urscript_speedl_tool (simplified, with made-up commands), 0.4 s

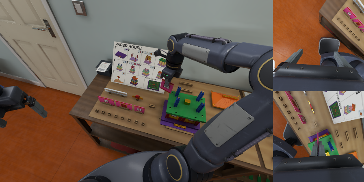R 159 468 426, 0 100 0, 60 0 80, 2. L -367 365 182, 0 100 0, 96 0 29, 110. Base. Camera 727, 0 78 63, 100 0 0

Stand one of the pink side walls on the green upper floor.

right: speedl(in_tool([-0.106, 0.041, -0.115, -0.01, 0.00, 0.73]), a=5)
right: rq_move(254)
left: speedl(in_tool([0.000, 0.000, 0.000, 0.00, 0.00, 0.00]), a=5)
left: rq_move(0)
set_base([0.000, 0.000, 0.000])
